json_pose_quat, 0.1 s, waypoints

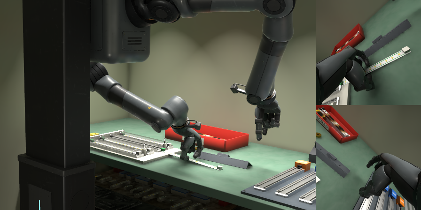R 481 -324 993, -1 0 -100, 99 16 -1, 46, tips 17 4 122, 27 89 124, 6 44 75, -13 40 66. L 401 -86 873, -1 5 -100, -99 -14 0, 16, tips 17 -24 107, 26 -69 109, 6 -44 74, -13 -40 66. Base. Camera -890 -1035 1331, 75 64 -16, 65 -76 2
{"right": {"position": [0.481, -0.324, 0.993], "rotation": [0.005, -0.647, -0.763, 0.004], "gripper": 0.046, "thumb": [0.017, 0.004, 0.122], "index": [0.027, 0.089, 0.124], "middle": [0.006, 0.044, 0.075], "ring": [-0.013, 0.040, 0.066]}, "left": {"position": [0.401, -0.086, 0.873], "rotation": [0.016, -0.755, 0.655, 0.022], "gripper": 0.016, "thumb": [0.017, -0.024, 0.107], "index": [0.026, -0.069, 0.109], "middle": [0.006, -0.044, 0.074], "ring": [-0.013, -0.040, 0.066]}, "base": [0.000, 0.000, 0.000]}

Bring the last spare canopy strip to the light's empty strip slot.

{"right": {"position": [0.481, -0.323, 0.993], "thumb": [0.016, 0.003, 0.122], "index": [0.028, 0.088, 0.124], "middle": [0.006, 0.044, 0.074]}, "left": {"position": [0.400, -0.086, 0.866], "rotation": [0.013, -0.758, 0.652, 0.026], "index": [0.025, -0.068, 0.109]}}
